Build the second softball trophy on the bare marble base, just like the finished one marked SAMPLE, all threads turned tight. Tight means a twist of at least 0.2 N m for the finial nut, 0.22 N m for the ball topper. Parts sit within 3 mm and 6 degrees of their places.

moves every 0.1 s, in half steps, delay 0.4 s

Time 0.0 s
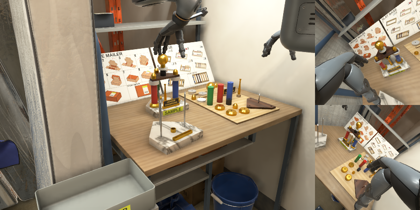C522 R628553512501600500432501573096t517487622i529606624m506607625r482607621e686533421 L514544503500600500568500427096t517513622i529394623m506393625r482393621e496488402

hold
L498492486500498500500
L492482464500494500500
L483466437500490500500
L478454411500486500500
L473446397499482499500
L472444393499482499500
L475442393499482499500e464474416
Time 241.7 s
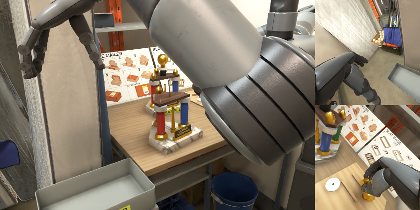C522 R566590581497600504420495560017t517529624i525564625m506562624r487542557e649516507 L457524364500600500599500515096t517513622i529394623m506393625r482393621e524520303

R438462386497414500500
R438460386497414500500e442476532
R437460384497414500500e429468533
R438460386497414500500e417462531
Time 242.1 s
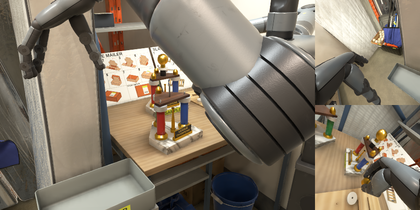C522 R552582557497600503400497501017t517529624i525564625m506562624r487542557e648515508 L457524364500600500599500515096t517513622i529394623m506393625r482393621e524520303

R438464386499416499500e404464529
R438462386500416500500e394466524
R438462386497416500500e386472518
R439462387497416500500e376476511
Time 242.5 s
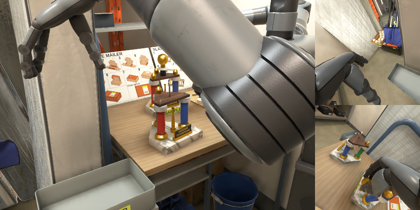C522 R539574532496600500419497442017t517529624i525564625m506562624r487542557e637510514 L457524364500600500599500515096t517513622i529394623m506393625r482393621e524520303

R438462386499416499500e371492505
R437462387500418500500e367514500
R438464389500418500500
R441466391500420500500
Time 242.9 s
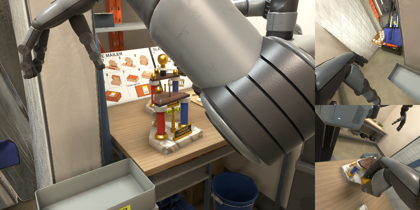C522 R525565507497600498469497405017t517529624i525564625m506562624r487542557e616503519 L457524364500600500599500515096t517513622i529394623m506393625r482393621e524520303

R446480397500426500500e370500448
R453500410500436500500e388504443
R465530432500452500500e415518456
R476556457500468500500e443526471
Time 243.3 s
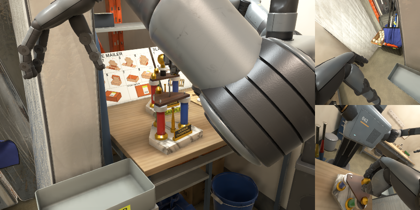C522 R512557483499600497531497405017t517529624i525564625m506562624r487542557e586504518 L457524364500600500599500515096t517513622i529394623m506393625r482393621e524520303

R489564480499484501500e469526487
R497556494499494501500e486522499
R501532499
R501510499
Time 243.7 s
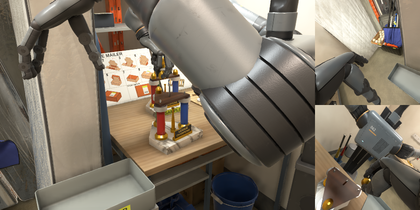C522 R502556465501600497569497428017t517529624i525564625m506562624r487542557e562505507 L457524364500600500599500515096t517513622i529394623m506393625r482393621e524520303

hold
hold
R499516501501500499500
R500532500503500497500
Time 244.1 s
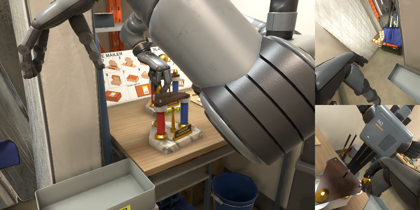C522 R500569461501600497577497437017t517529624i525564625m506562624r487542557e557510506 L457524364500600500599500515096t517513622i529394623m506393625r482393621e524520303

R499530499
R499520499
R500514500
R503510500
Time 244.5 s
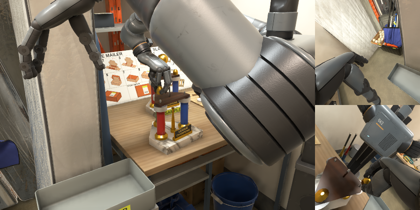C522 R500569460501600497577497436017t517529624i525564625m506562624r487542557e557511506 L457524364500600500599500515096t517513622i529394623m506393625r482393621e524520303

R501506501
R500502500
hold
hold
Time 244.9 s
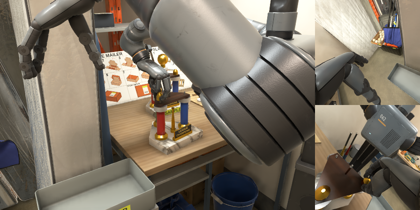C522 R499575460503600498577497436017t517529624i525564624m506562624r487542557e556513506 L457524364500600500599500515096t517513622i529394623m506393625r482393621e524520303

R500504500
R500508500
hold
hold
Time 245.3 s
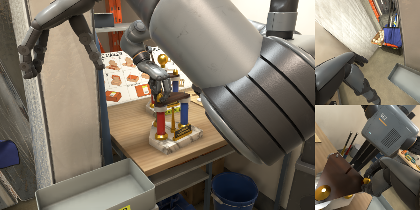C522 R500576460502600498577497436017t517529624i525564624m506562624r487542557e556514506 L457524364500600500599500515096t517513622i529394623m506393625r482393621e524520303

hold
Re500526508
Re501546516
Re502556517
R499502501500510500500e504548516
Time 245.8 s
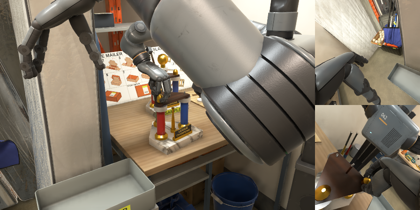C522 R500577460502600498577497436017t517529624i525564624m506562624r487542557e556514506 L457524364500600500599500515096t517513622i529394623m506393625r482393621e524520303

R499502501500532500500e518532522
R500502500500556500500
R500502500500582500500
R500502500500600500500
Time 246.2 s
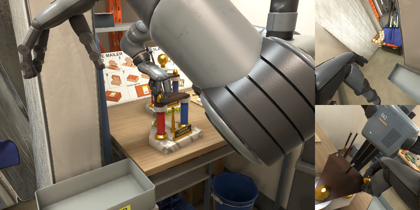C522 R500577460502600498577497436017t517529624i525564624m506562624r487542557e556522509 L457524364500600500599500515096t517513622i529394623m506393625r482393621e524520303

R500502500499606501500e593478545
R500502500499608501500
R500502500499608501500e593448521
R500502500499602501500e580430505
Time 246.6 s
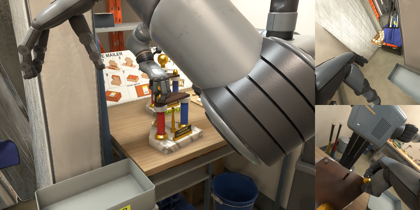C522 R500577460502600498547497412017t517530624i525564624m506562624r487542557e564526515 L457524364500600500599500515096t517513622i529394623m506393625r482393621e524520303

R499502499499586501500
R499502499499576501500e539416475
R499502499500570500500e523398457
R499502499500562500500e512414457
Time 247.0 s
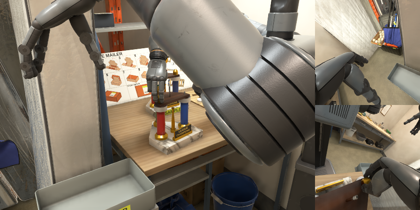C522 R500577461499600497469497405017t517530624i525564624m506562624r487542557e584518523 L458524364500600500599500515096t517513622i529394623m506393625r482393621e524520303

R499502496500554500500
R500502494499554501500
R500502494499552501500
R499502496499550501500
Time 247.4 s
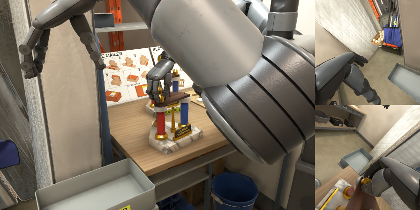C522 R500577460497600497425496434017t516529624i525564624m506561624r487542557e593500518 L458524364500600500599500515096t517513622i529394623m506393625r482393621e524520303

R497502494500550500500t504514496r500501499e480510502
R499502493500550500500e471470475
R499502493500550500500e463410428
R500502494501560499500e455384389
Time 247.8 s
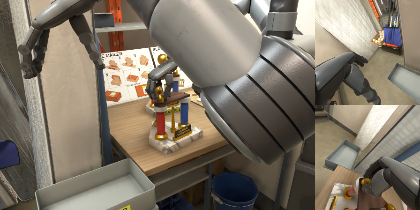C522 R500577460496600498404496474017t515529624i525563624m506562624r487542557e594496516 L457524365500600500599500515096t517513622i529394623m506393625r482393621e524520303

R499502496501570499500t505513497e448412393
R499502499501580499500
R500504506501594499500e431470417
R500504508501606499500
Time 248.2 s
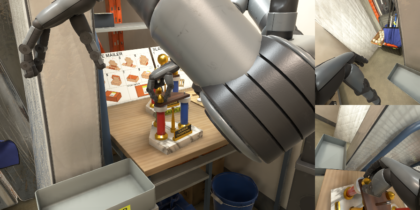C522 R500577460495600498400495506017t514529623i525563624m506562624r486543556e589489510 L457524365500600500599500515096t517513622i529394623m506393625r482393621e524520303

R500502506504610499500e423496416
R497502503503602497500
R500502503501584499500
R500502503501558499500 L498500507
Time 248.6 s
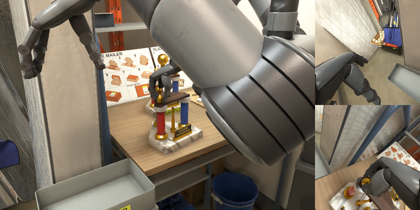C522 R499577460495600500423497564017t516529623i525563624m506561624r486543556e578475490 L458524364500600500599500515096t517513622i529394623m506393625r482393621e524520303

R500502503501530499500e478506479
hold
hold
hold
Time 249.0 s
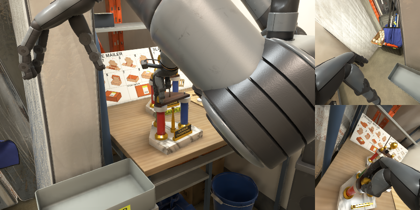C522 R499577459497600502479497598017t517529624i525563624m506561624r486543556e564476477 L457524363500600500599500516096t517513622i529394623m506393625r482393621e524520303

R499500501497498494500t502509498i500496499m500498499
R499498501495494494500t500502500i500499500m500499500
R497498500496486496500t500499500i500501500m500501500 L500500500
R499498499499478499500t500499500i500501500m500501500
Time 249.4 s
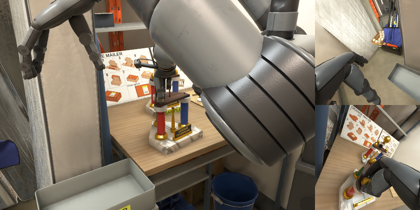C522 R499577460497600503498497600017t517528624i525563624m506561624r486543556e562476474 L457524364500600500599500515096t517513622i529394623m506393625r482393621e524520303

R500498497500464500500t500499500i500502500m500502500
R500498500500448500500t500498500i500503500m500502500
R500500500500426500500t500495500i501506500m500507500r500499503e547492539
R501500501500408500500i500504500m500508499r500499505
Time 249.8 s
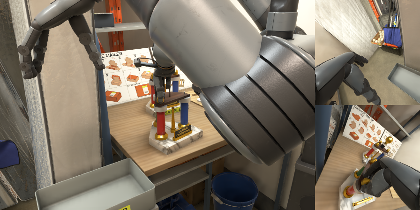C522 R499577460499600500493500600019t517527624i525564625m506561624r486543556e563477476 L457524364500600500599500515096t517513622i529394623m506393625r482393621e524520303

R503500500500400500500t500498500i500503500m500506500r500499505e568506571 L501498501
R503500500500398500500m500502500r500499505
R501500501500398500500r500499505e568528576
R501502501499398499500r500499505
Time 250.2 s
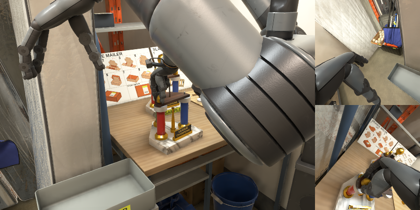C522 R499576459499600500456500590025t517524624i525567624m506565624r486543557e569475482 L457524364500600500599500515096t517513622i529394623m506393625r482393621e524520303

R501502501499398499500e551520540
R500502503500400500500e528490495
R500500503499428501500
R497496500499456501500
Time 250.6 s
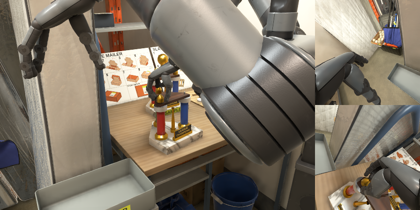C522 R499576460499600501406499534032t517522624i526570625m506571624r487541563e584478498 L457524364500600500599500515096t517513622i529394623m506393625r482393621e524520303

R497498500500468500500e475448420
R499498501500472500500e471456418
R499498501499472501500e478480455
R497498500499472501500e490508509
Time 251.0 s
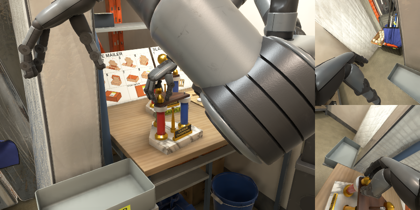C522 R500577460499600501405499467032t517522624i526570625m506571624r487540567e590477499 L457524365500600500599500515096t517513622i529394623m506393625r482393621e524520303

R500500500499464499500e490524536
R503502503499438499500e476534541
R501502501500410500500e461548549
R500502500500398500500e451564559
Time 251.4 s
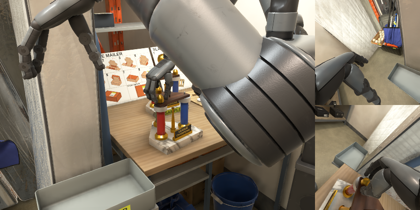C522 R499576460498600501414499449032t517522624i526570625m506571624r487540567e585469484 L457524364500600500599500515096t517513622i529394623m506393625r482393621e524520303

R499502501499398499500e445578559
R499500501499398499500e440580544
R498500504500398500500
R499498501500398500500
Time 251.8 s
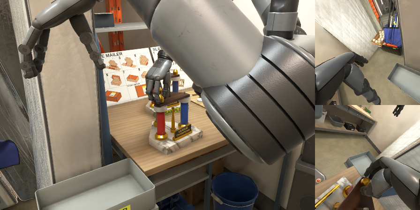C522 R500576460498600500448499415032t517522624i526570625m506571624r487540567e580476493 L458524364500600500599500515096t517513622i529394623m506393625r482393621e524520303

R497498494500402500500
R497498494500418500500
R497500497499442499500
R499500499499470499500
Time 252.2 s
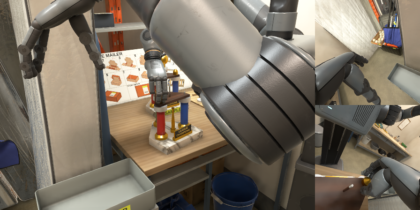C522 R500577461499600500522500402032t517522624i526570625m506571624r487540567e568491501 L457524365500600500599500515096t517513622i529394623m506393625r482393621e524520303

R499500499500490500500
hold
hold
Rt500505499i500497500m500497500
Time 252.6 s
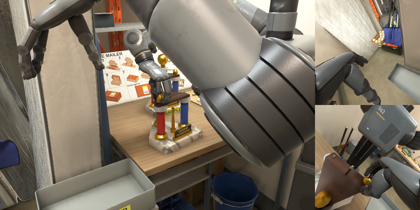C522 R500577460499600499573500432032t517522624i526570625m506571624r487540567e556496495 L457524364500600500599500515096t517513622i529394623m506393625r482393621e524520303

Rt500507499i500496500m500496500
Ri500496500m500496500
Rt500504500i500495500m500496500
Rt500503500i500499500m500496500
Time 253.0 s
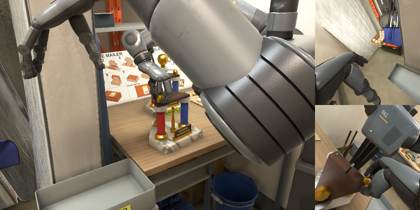C522 R499577460499600500576500435032t517522624i526570625m506571624r487540567e555497494 L457524364500600500599500515096t517513622i529394623m506393625r482393621e524520303

Rt500498500i500501500m500496500
Ri500501500m500496500
Rt500502500i500497500m500500499
Rt501507499i500495499m500498499r500500498
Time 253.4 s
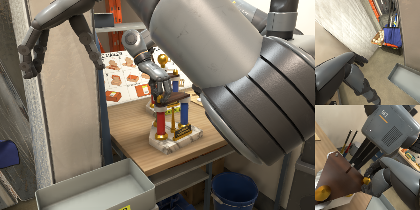C522 R499577460499600499576500435021t517528623i525566625m506565624r487540567e555496494 L457524364500600500599500515096t517513622i529394623m506393625r482393621e524520303

Rt501511497i499494498m500497498r500500497
R501500501500506500500t501509498
R503498500500526500500r500500497
R503498500499550501500m500497499r500500497
R503498500499576501500e551478532
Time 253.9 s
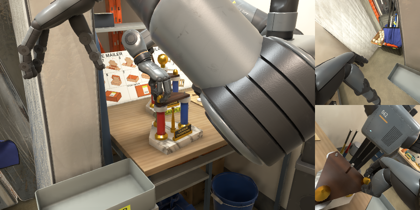C522 R499577460499600499576500435020t517529623i525566625m506564624r487541566e555496494 L457524364500600500599500515096t517513622i529394623m506393625r482393621e524520303

R503498500500596500500t502509498i500495499m500497499r500500497
R504498499500606500500t502510497i500494499m500496499
R504498499499606501500t503512497r500501497e586482540
R503498497499606501500
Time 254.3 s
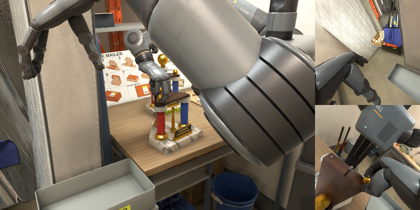C522 R499577460499600500567500425018t516530623i525565624m506563624r487541563e559496497 L457524364500600500599500515096t517513622i529394623m506393625r482393621e524520303

R503498497499606501500r500501498
R502498496500606500500
R502498496500606500500
R500498494500604500500r500501499
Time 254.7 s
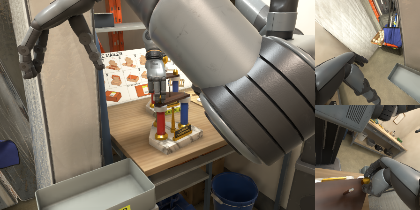C522 R500577460499600500492500400017t516530623i525565624m506562624r487541559e574490505 L457524364500600500599500515096t517513622i529394623m506393625r482393621e524520303

R500498494500606500500
R499498493501606501500
R499498496501600501500
R500498497503576500500
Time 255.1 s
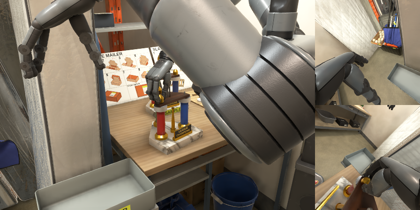C522 R500577460499600500424499435017t516530623i525565625m506562624r487542557e587481502 L457524365500600500599500515096t517513622i529394623m506393625r482393621e524520303

R499498499503552500500
R499498499503540500500e490486406
R496498498501536501500e492494426
R496498498501536501500e492498450
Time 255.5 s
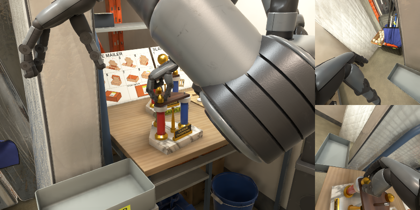C522 R500577460499600499400499507017t515530623i525564624m506562624r486543557e585466476 L457524365500600500599500515096t517513622i529394623m506393625r482393621e524520303

R496498498501544501500e490502463
R496498498501554499500e484504474
R496498498501560499500e475510499
R496500498500568500500e460516537
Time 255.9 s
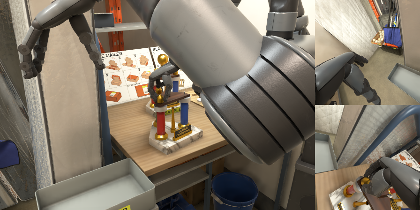C522 R500577459499600500408499540017t516530623i525564624m506562624r486543557e583462457 L457524364500600500599500515096t517513622i529394623m506393625r482393621e524520303

R496500498500584500500e439532564
R496498498499594499500t504513496e429544565
R496498498500580497500
R497498497501556499500
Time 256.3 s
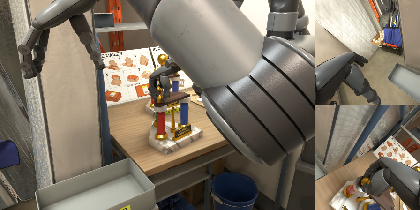C522 R500577459499600500426499567017t516529623i525564624m506562624r486543557e579463453 L458524364500600500599500515096t517513622i529394623m506393625r482393621e524520303

R499498499501530499500
R497498500500510500500
hold
hold
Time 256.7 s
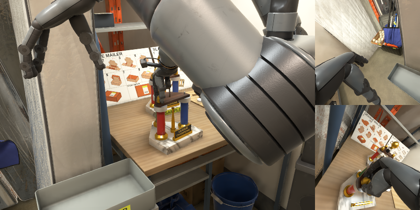C522 R499577459499600499478501598017t516529623i525564624m506562624r486543557e567470463 L457524364500600500599500515096t517513622i529394623m506393625r482393621e524520303

R497498500500498500500t502508498i500496499m500498499
R497498500500494500500t500502500i500499500m500499500
R499498501500486500500t500499500i500501500m500501500
R499498501500478500500t500499500i500502500m500502500
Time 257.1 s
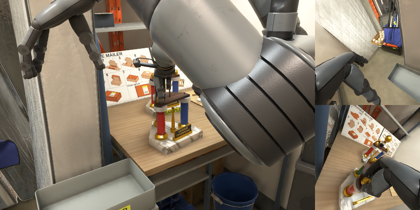C522 R500577459499600500498500600017t516530623i525565625m506562624r486543557e565471462 L457524364500600500599500515096t517513622i529394623m506393625r482393621e524520303

R497498500500464500500t500499500i500502500m500503500
R499500499500448500500t500498500i500503500m500503500e527490532
R500500500500426500500t500496500i500504500m500506500r500499502e538496568
R501500501499408501500t501496500m500506500r500498506
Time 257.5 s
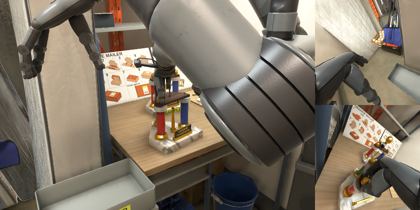C522 R499577459499600500493500600019t516528624i525566625m506563624r486543557e566471462 L457524364500600500599500515096t517513622i529394623m506393625r482393621e524520303

R503500500497400500500m500504500r500497507e558512601
R504502499499398499500r500499506e559530614
R503502500500396500500r500500504
R501500501499396501500r500500503e558534580
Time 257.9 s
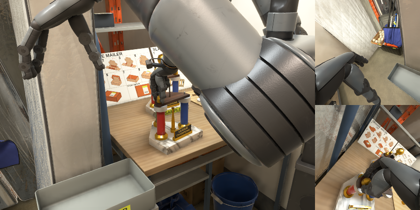C522 R499576459499600501455499589026t516526624i526569625m506567624r486542557e571469470 L457524364500600500599500515096t517513622i529394623m506393625r482393621e524520303

R501500501499398501500r500500502
R501500501500400500500
R499500501500408500500
R496498501499418501500e471466437
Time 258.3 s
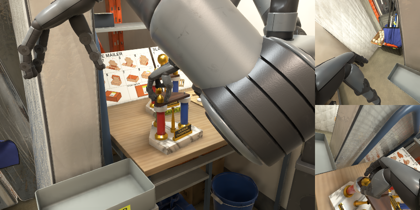C522 R499576459499600501406499534031t517523624i526571625m506571624r487540564e584474492 L457524364500600500599500515096t517513622i529394623m506393625r482393621e524520303

R494496500499420501500e463494472
R501500501500410500500e457518507
R503502506499400499500e449540533
R501502504499398499500e447562552
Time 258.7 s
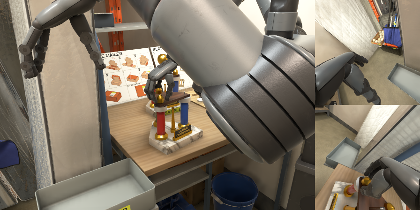C522 R500577460499600501408499462031t517523624i526571625m506571624r487540566e588473493 L458524365500600500599500515096t517513622i529394623m506393625r482393621e524520303

R499502501500398497500e443578556
R497502500501398499500e439584548
R497500503500398500500e434574523
R497500503500400500500
